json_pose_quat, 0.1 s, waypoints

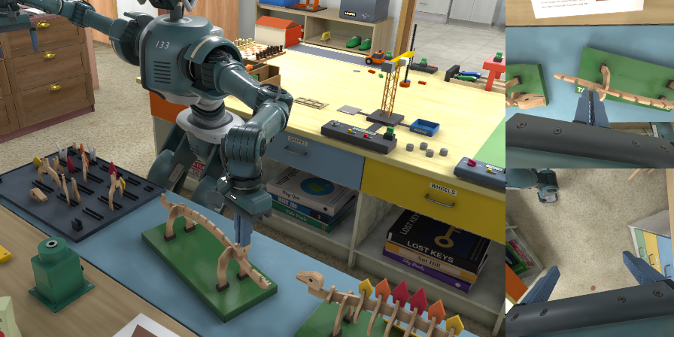R 367 -480 279, -1 0 -100, 100 2 -1, 110. L 366 704 162, 0 0 -100, -5 -100 0, 4. Base. Camera 875 1272 745, -60 -64 -49, -74 67 3
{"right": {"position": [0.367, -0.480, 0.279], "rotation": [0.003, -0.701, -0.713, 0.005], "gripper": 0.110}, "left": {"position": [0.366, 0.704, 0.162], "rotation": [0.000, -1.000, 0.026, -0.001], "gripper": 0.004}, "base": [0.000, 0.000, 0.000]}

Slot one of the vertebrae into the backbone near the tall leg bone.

{"right": {"rotation": [0.005, -0.700, -0.714, 0.006]}, "left": {"position": [0.367, 0.702, 0.158], "rotation": [0.001, -1.000, 0.031, 0.001], "gripper": 0.000}}
